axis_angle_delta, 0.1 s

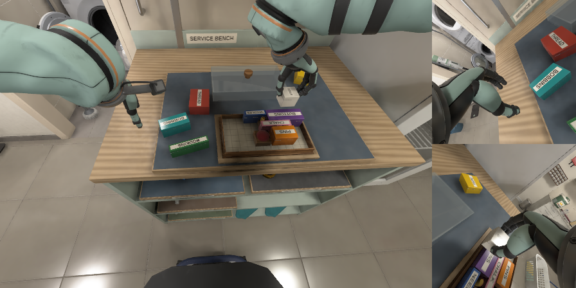R 572 -217 121, 0 0 -100, 5 -100 0, 34, tips 13 15 104, 18 61 105, 4 62 105. L 520 161 112, 0 0 -100, -94 -35 0, 53, tips 13 -7 105, 18 -72 106, 3 -72 105. Base. Head -3 39. Camera 236 -5 403, 55 -4 -84, -5 -100 2

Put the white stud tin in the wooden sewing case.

right position: -2.0 4.7 0.1; rotation: -0.01 0.10 -0.99 0.7; gripper: 1.9; thumb: 0.1 1.4 -0.3; index: 0.0 -1.0 -0.2; middle: 0.0 -0.7 -0.2
left position: 0.0 0.0 0.0; gripper: 5.3; thumb: 0.0 0.1 0.0; index: 0.0 0.0 0.0; middle: 0.0 0.0 0.0
base: 0.0 0.0 0.0
